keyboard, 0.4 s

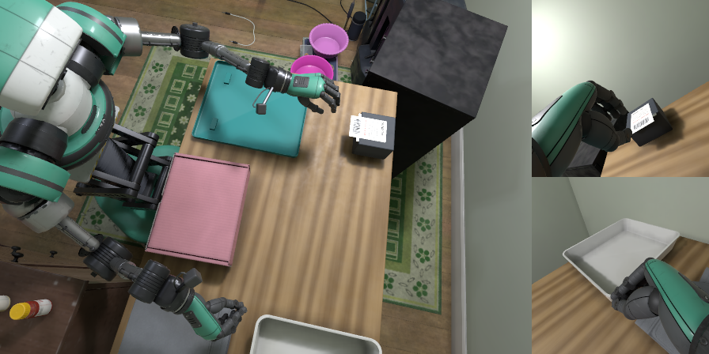R -47 724 -74, 66 73 17, 26 -1 -97, 0, tips 14 40 125, 21 49 125, 4 50 125, -12 51 122, -27 53 109. L 186 710 453, 63 77 -12, -75 64 16, 25, tips 15 -27 124, 21 -67 126, 4 -67 125, -12 -68 121, -28 -70 109. Base. Camera 1703, 2 95 33, 100 -2 0

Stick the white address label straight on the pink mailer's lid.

L> d4 f9 w2
